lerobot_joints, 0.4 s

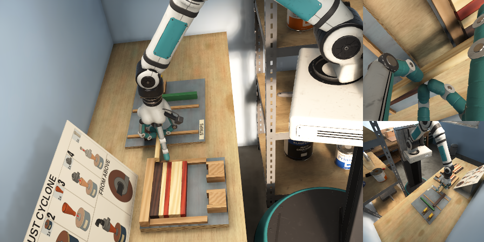R joints -13 40 106 -5 30 3, 586 109 84, 9 -3 -100, 96 26 8, 12, tips 0 -15 133, 104 -34 137, 8 11 133, -8 11 133, -103 -33 138. Torso joints 715. Base. Camera 116 982 985, 30 -69 -66, -95 -28 -14
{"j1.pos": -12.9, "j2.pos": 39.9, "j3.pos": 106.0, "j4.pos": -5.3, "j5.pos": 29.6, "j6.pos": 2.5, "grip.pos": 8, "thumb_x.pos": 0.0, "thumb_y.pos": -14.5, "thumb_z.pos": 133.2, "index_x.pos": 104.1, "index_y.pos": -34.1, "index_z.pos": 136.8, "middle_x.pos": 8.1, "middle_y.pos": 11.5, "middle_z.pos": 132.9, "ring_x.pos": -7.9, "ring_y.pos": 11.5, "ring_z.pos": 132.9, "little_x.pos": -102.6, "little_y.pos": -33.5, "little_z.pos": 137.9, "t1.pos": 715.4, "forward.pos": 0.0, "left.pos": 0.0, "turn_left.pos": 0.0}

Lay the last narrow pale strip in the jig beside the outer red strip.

{"j1.pos": -23.3, "j2.pos": 34.8, "j3.pos": 116.5, "j4.pos": -13.3, "j5.pos": 23.3, "j6.pos": 20.4, "grip.pos": 0, "thumb_x.pos": 0.0, "thumb_y.pos": -11.3, "thumb_z.pos": 131.1, "index_x.pos": 107.0, "index_y.pos": -35.0, "index_z.pos": 134.3, "middle_x.pos": 7.1, "middle_y.pos": 8.8, "middle_z.pos": 131.2, "ring_x.pos": -7.1, "ring_y.pos": 8.8, "ring_z.pos": 131.1, "little_x.pos": -107.0, "little_y.pos": -34.4, "little_z.pos": 134.3, "t1.pos": 715.4, "forward.pos": 0.1, "left.pos": -0.1, "turn_left.pos": 0.0}
